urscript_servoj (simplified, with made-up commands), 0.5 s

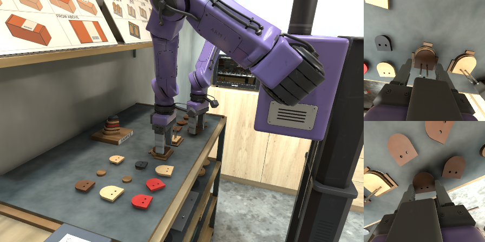R joints 125 28 35 128 -69 -51 114, 361 -140 39, -1 0 -100, -33 -94 0, 52. L joints 127 10 36 113 -49 -46 82, 418 79 50, 1 0 -100, 0 -100 0, 63. Torso joints 740. Base. Camera 120 809 443, 29 -89 -36, -95 -32 4
right: servoj([2.1847, 0.4892, 0.6050, 2.2359, -1.2108, -0.8929, 1.9963])
right: rq_move(113)
left: servoj([2.2117, 0.1820, 0.6211, 1.9727, -0.8597, -0.7952, 1.4372])
left: rq_move(83)
set_torso([0.740])
set_base([0.000, 0.000, 0.0000])

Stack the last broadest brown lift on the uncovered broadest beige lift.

right: servoj([2.1976, 0.4117, 0.8212, 2.0803, -0.9063, -1.0992, 1.7568])
right: rq_move(121)
left: servoj([2.4414, 0.3807, 0.5537, 2.1954, -0.8118, -0.8608, 1.4636])
set_base([0.000, 0.000, -0.0001])
